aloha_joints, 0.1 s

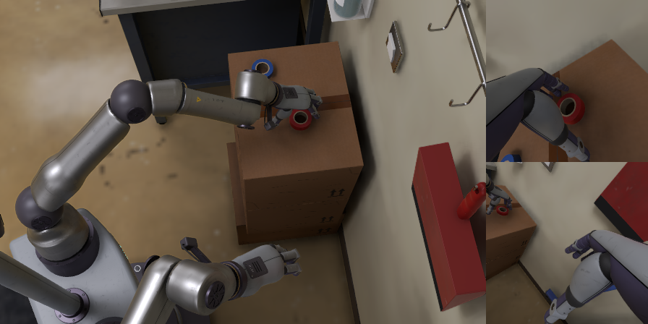R joints -36 -7 106 -40 64 42, 394 -212 1186, 0 0 -100, 100 0 0, 106, tips 16 -12 136, 28 115 137, 6 116 138, -18 116 134. L joints -8 50 79 -47 21 32, 712 175 867, 0 0 -100, -99 16 0, 106, tips 17 12 136, 28 -115 137, 5 -116 138, -18 -116 134. Camera 282 -422 2342, 15 34 -93, 89 -46 -2
[-0.140, 0.870, 1.387, -0.825, 0.373, 0.565, 1.00, 0.017, 0.012, 0.136, 0.028, -0.115, 0.137, 0.005, -0.116, 0.138, -0.018, -0.116, 0.134, -0.636, -0.114, 1.850, -0.699, 1.115, 0.741, 1.00, 0.016, -0.012, 0.136, 0.028, 0.115, 0.137, 0.006, 0.116, 0.138, -0.018, 0.116, 0.134]

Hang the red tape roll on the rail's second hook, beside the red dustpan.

[-0.132, 0.878, 1.403, -0.865, 0.353, 0.604, 1.00, 0.017, 0.012, 0.136, 0.028, -0.115, 0.137, 0.006, -0.116, 0.138, -0.018, -0.116, 0.134, -0.636, -0.114, 1.849, -0.699, 1.115, 0.741, 1.00, 0.016, -0.012, 0.136, 0.028, 0.115, 0.137, 0.005, 0.116, 0.138, -0.018, 0.116, 0.134]
